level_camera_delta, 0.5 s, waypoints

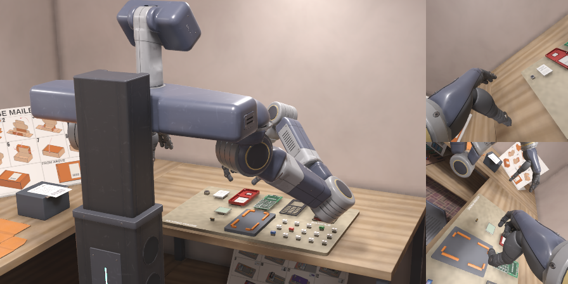R 75 632 1782, 0 100 -1, -88 0 47, 39, tips 15 10 115, 15 84 116, 6 44 74, -10 40 67, -21 39 59. L -175 598 1946, 11 97 23, -43 26 -86, 96, tips 15 12 123, 21 -106 124, 4 -106 125, -13 -107 122, -28 -104 102. Base. Camera 760, 0 28 96, 100 2 0

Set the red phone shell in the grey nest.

R511586652500500500500t500500500i500500500m500500500r500500500l500500500 L500501500 B500500500
